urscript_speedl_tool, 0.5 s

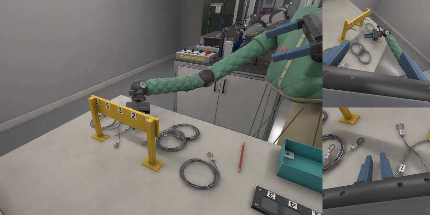R -117 485 674, 0 56 -83, -100 -1 0, 17. L 300 98 503, -85 39 36, 24 -32 92, 110. Camera 512, -1 50 87, 100 1 0

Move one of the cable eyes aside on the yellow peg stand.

speedl(in_tool([0.065, 0.101, 0.036, -0.28, 0.14, 0.18]), a=5) # right
rq_move(195) # right
speedl(in_tool([0.000, -0.001, 0.000, 0.00, 0.00, 0.00]), a=5) # left
rq_move(0) # left
